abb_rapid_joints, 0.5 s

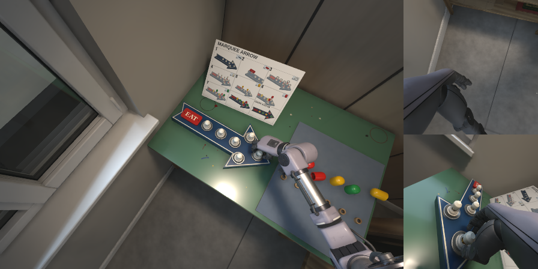R joints -16 23 103 42 -55 -36, 370 -334 890, 0 -2 -100, 83 56 -1, 34, tips 15 23 124, 23 71 125, 5 71 125, -11 40 66, -27 38 59. L joints -34 0 51 6 -32 0, -168 256 660, -79 -9 -61, -61 -3 79, 96, tips 15 12 123, 26 -105 124, 5 -106 125, -16 -106 122, -40 -102 103. Torso joints 646. Base. Camera 214 -15 1733, 35 -10 -93, -27 -96 0
T_ROB_R: MoveAbsJ [-15.9,23.1,103.0,42.1,-54.7,-35.9], vmax, fine, tool0;
T_ROB_R: g_MoveTo 33.7;
T_ROB_R: Set_thumb [15.4,22.6,124.0];
T_ROB_R: Set_index [22.7,71.5,125.0];
T_ROB_R: Set_middle [5.0,71.2,125.0];
T_ROB_R: Set_ring [-11.3,40.2,65.8];
T_ROB_R: Set_little [-27.1,37.7,59.2];
T_ROB_L: MoveAbsJ [-34.5,0.1,50.7,6.1,-31.7,-0.4], vmax, fine, tool0;
T_ROB_L: g_MoveTo 96.0;
T_ROB_L: Set_thumb [15.0,12.1,123.1];
T_ROB_L: Set_index [25.9,-105.5,124.4];
T_ROB_L: Set_middle [5.0,-106.2,125.3];
T_ROB_L: Set_ring [-16.1,-106.4,121.7];
T_ROB_L: Set_little [-39.7,-102.0,103.2];
Set_torso [646.2];
Set_base [0.0,0.0,0.0];

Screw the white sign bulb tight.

T_ROB_R: MoveAbsJ [2.4,24.8,86.1,61.6,-91.3,-93.3], vmax, fine, tool0;
T_ROB_R: g_MoveTo 22.5;
T_ROB_R: Set_thumb [15.4,29.6,124.0];
T_ROB_R: Set_index [21.7,64.5,125.0];
T_ROB_R: Set_middle [5.0,63.2,125.0];
T_ROB_R: Set_ring [-11.5,39.9,65.1];
T_ROB_R: Set_little [-27.1,38.0,59.5];
T_ROB_L: Set_thumb [15.0,12.0,123.1];
T_ROB_L: Set_index [25.9,-105.4,124.4];
Set_base [0.1,0.1,0.0];
